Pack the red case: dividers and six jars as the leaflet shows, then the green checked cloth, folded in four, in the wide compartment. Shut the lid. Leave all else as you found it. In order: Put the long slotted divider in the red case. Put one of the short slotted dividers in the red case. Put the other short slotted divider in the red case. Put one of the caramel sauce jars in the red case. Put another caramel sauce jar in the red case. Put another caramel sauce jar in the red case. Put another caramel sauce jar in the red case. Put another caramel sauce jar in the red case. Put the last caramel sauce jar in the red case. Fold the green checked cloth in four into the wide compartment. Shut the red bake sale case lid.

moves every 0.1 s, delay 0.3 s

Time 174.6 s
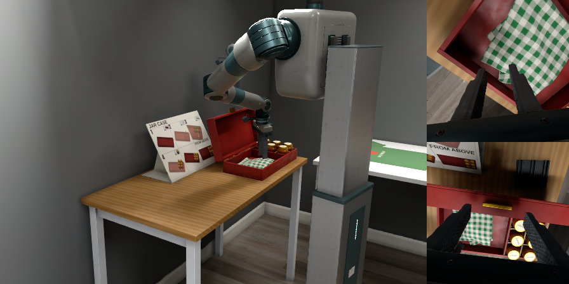C516 R526595799500600500554500584087e608517778 L563654738508599511464493593037e503558672

L500523500501472493500
L500533500501481495500
L501536500
L501532500
L501525499
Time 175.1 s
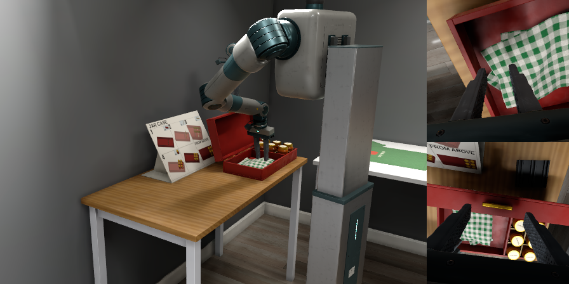C516 R526595799500600500554500584087e608517778 L563658738512598517421499561037e501567666

L500518499
L500514498
L500509498
L500505498
L500503498500500500490
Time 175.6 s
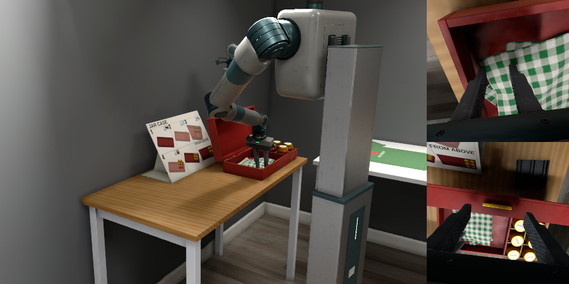C516 R527595800500600500554500584087e608517778 L563671739513597519416500554037e506574663

L500503498500500500490
L499503497499500500490
hold
L499502496
L499502495500500499490
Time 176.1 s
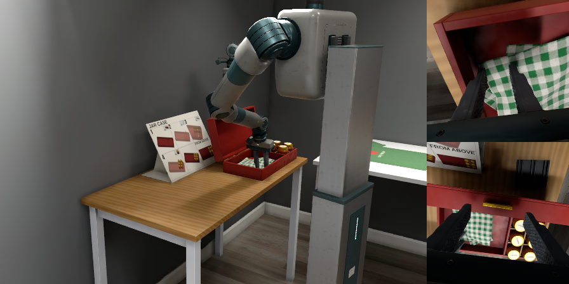C516 R527595799500600500554500584087e608517778 L563673739512597519416500555037e508575663

L499503495500500499490
L499503495500500499490
L500503495499500499491
L500503495499500499494
hold
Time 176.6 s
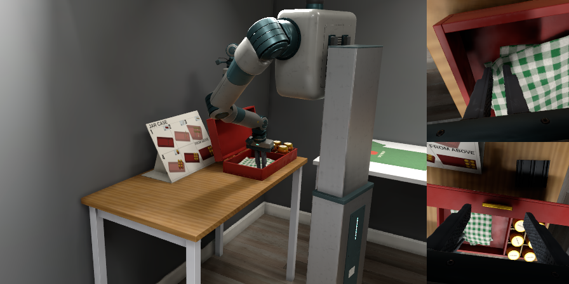C516 R526595799500600500554500584087e608517778 L562673739512597519416499555018e507575662

hold
hold
L500494496
L500485496
L500475497
L500467499500500500495
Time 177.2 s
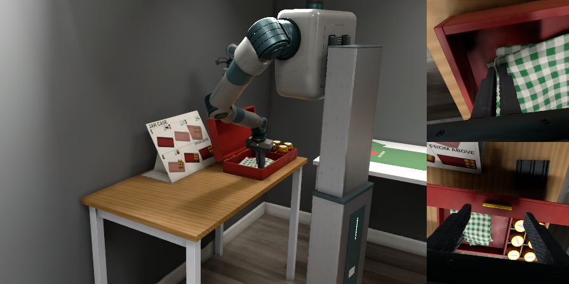C516 R526595799500600500554500584087e608517778 L562673738513597520416500555006e506575662

L498460498
L498452497
L496444497
L495439496
L493436496499500500500
